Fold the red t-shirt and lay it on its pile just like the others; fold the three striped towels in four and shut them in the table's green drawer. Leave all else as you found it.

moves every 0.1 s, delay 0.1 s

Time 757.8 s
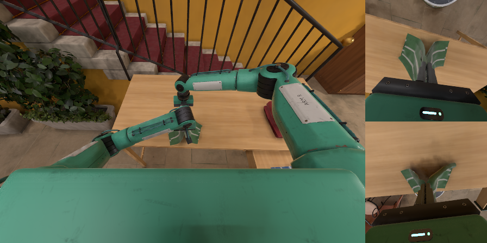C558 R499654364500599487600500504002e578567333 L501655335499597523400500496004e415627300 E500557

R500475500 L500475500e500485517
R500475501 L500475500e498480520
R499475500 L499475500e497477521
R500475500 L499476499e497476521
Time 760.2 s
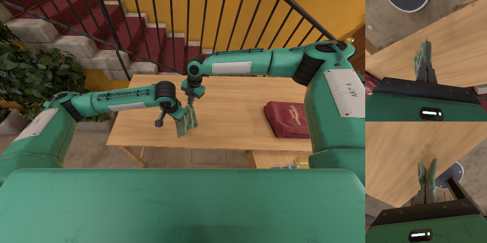C558 R509628359491599490577501436002e597550328 L491630337514597517423500564004e392587319 E500557

R505499493500513500500 L495499501500514500500e492502495
R504499492500513499500 L495499502500513500500
R504499491500513500500 L496499503500513500500
R504499492500513500500 L497499503500513500500
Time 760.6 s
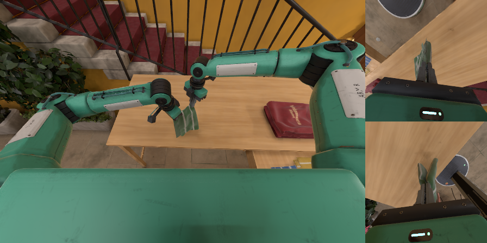C558 R511628356489599491564500423002e600549327 L489629338517597514436500577004e389587317 E500557

R504499492500513500500 L497500502500513500500
R504499491500513500500 L496499502501513500500
R504499491500514500500e506497497 L496499502500513500500
R503499492500514500500e504495498 L496499502500514500500
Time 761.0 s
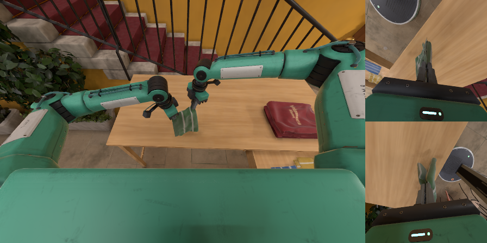C558 R513628353487599494545501411002e604548325 L487629340520597510454500589004e386585316 E500557

R503499492500513500500 L497499503500514500500
R502499491500513500500 L498499504500513500500
R502500491500513500500 L499500504500513500500
R501499491500513500500 L499499504501513500500
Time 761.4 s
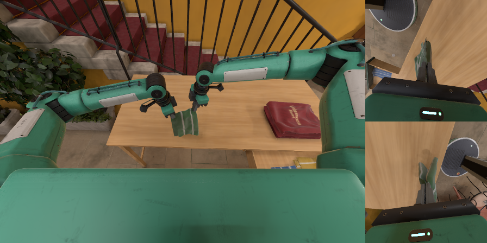C558 R514629350486599497529501404002e606547324 L486630341522597506471500596004e385584316 E500557

R501499490499513500500 L499499503500513500500
R501499490500513500500 L499499503500513500500
R502499491500513500500 L499499503500513500500
R501499491500512500500 L499499503500513500500
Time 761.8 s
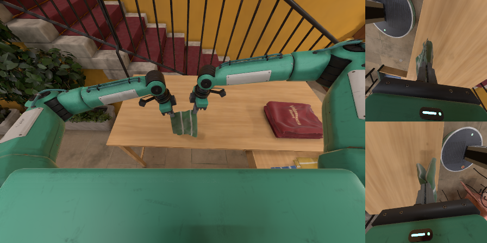C558 R514629346486599499509500400002e608547323 L486630344522597502491500600004e384583317 E500557

R501499494500507500500 L500499501500508500500
L500499500
hold
hold
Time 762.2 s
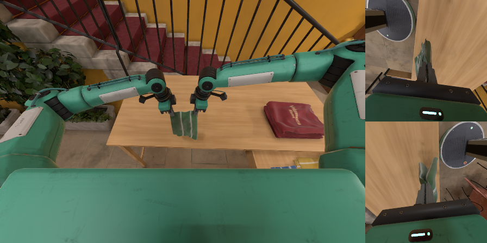C558 R515629344486599500500500400002e609547323 L485630344522597500500500600004e385583317 E500557

hold
hold
hold
hold
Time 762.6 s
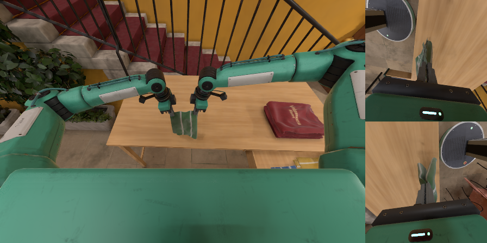C558 R515629345486599500500500400002e609547323 L485630344522597500500500600004e385583317 E500557

R500499499500501500500
hold
hold
hold
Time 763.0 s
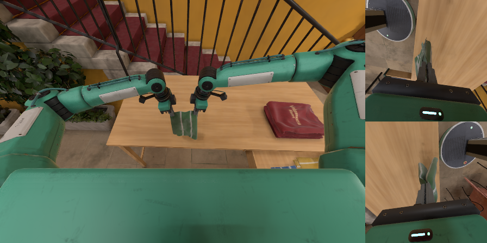C558 R515629345486599500500500400002e609547323 L485630344522597500500500600004e385583317 E500557

hold
hold
hold
hold
